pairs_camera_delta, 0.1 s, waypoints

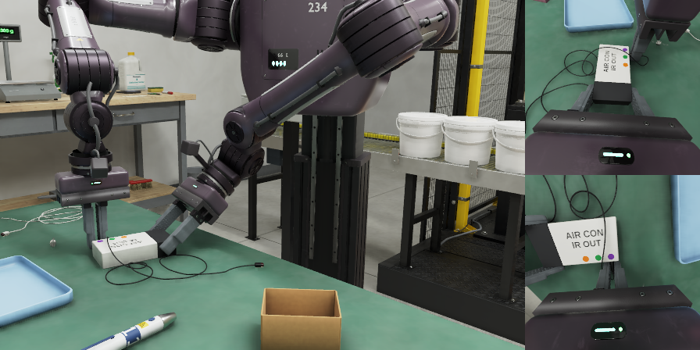R -285 112 885, -1 97 22, -86 11 -51, 7. L -176 112 895, -66 71 -24, -50 -19 84, 64. Base. Camera 332, 1 -97 -23

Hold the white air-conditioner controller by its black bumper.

R: position x=+4 y=+0 z=-9 rotation rx=-1.1 ry=-0.3 rz=-0.5 grip=-7 | L: position x=-2 y=+0 z=+8 rotation rx=+0.8 ry=+3.1 rz=-0.1 grip=-10 | base forward=+0 left=-1 turn_left=+0.0
